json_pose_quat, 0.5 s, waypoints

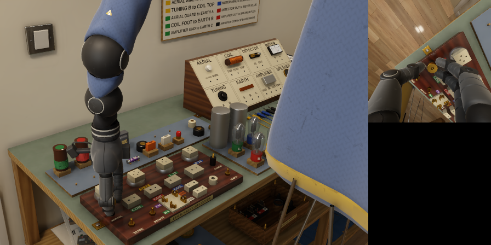R 512 243 67, 0 -1 -100, 77 -64 1, 24, tips 0 -23 177, 15 23 178, -15 23 178. Base. Camera -166 665 670, 65 -62 -44, -68 -73 4
{"arm": {"position": [0.512, 0.243, 0.067], "rotation": [0.008, 0.905, 0.425, -0.001], "gripper": 0.024, "thumb": [0.000, -0.023, 0.177], "index": [0.015, 0.023, 0.178], "middle": [-0.015, 0.023, 0.178]}, "base": [0.000, 0.000, 0.000]}

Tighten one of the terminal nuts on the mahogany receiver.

{"arm": {"position": [0.511, 0.239, 0.067], "rotation": [0.005, 0.688, 0.726, -0.003], "thumb": [0.000, -0.024, 0.177], "index": [0.015, 0.022, 0.178]}}
